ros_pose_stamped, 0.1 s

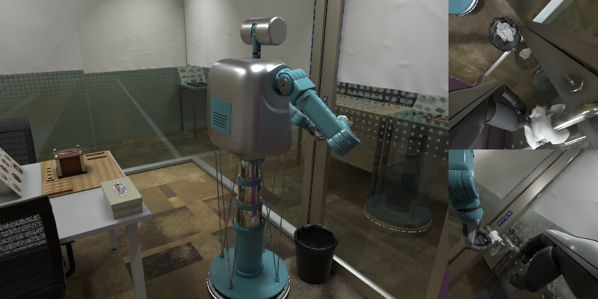R 456 -161 1042, 54 35 -77, 64 42 64, 30, tips 15 24 124, 24 69 126, 7 70 125. L 570 26 975, 99 -11 3, 0 26 97, 0, tips 13 -43 124, 21 -51 126, 4 -52 126. Base. Camera -866 -1213 1517, 48 81 -34, 86 -52 -2
right_pose: {position: {x: 0.4565, y: -0.1614, z: 1.0419}, orientation: {x: 0.449, y: 0.826, z: 0.300, w: 0.163}}
right_gripper: {position: 0.0301}
right_thumb: {thumb_x: 0.0150, thumb_y: 0.0245, thumb_z: 0.1245}
right_index: {index_x: 0.0241, index_y: 0.0694, index_z: 0.1257}
right_middle: {middle_x: 0.0068, middle_y: 0.0697, middle_z: 0.1251}
left_pose: {position: {x: 0.5705, y: 0.0259, z: 0.9753}, orientation: {x: 0.453, y: 0.527, z: 0.406, w: 0.593}}
left_gripper: {position: 0.0000}
left_thumb: {thumb_x: 0.0127, thumb_y: -0.0432, thumb_z: 0.1241}
left_index: {index_x: 0.0210, index_y: -0.0510, index_z: 0.1255}
left_middle: {middle_x: 0.0035, middle_y: -0.0524, middle_z: 0.1257}
base: {forward: 0.0000, left: 0.0000, turn_left: 0.000}

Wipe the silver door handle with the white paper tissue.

right_pose: {position: {x: 0.4563, y: -0.1613, z: 1.0420}, orientation: {x: 0.449, y: 0.826, z: 0.300, w: 0.163}}
right_gripper: {position: 0.0303}
right_thumb: {thumb_x: 0.0151, thumb_y: 0.0243, thumb_z: 0.1245}
left_pose: {position: {x: 0.5808, y: 0.0336, z: 0.9618}, orientation: {x: 0.453, y: 0.528, z: 0.405, w: 0.593}}
left_thumb: {thumb_x: 0.0157, thumb_y: -0.0496, thumb_z: 0.1221}
left_index: {index_x: 0.0210, index_y: -0.0470, index_z: 0.1235}
left_middle: {middle_x: 0.0046, middle_y: -0.0479, middle_z: 0.1238}
base: {forward: -0.0001, left: 0.0002, turn_left: 0.000}
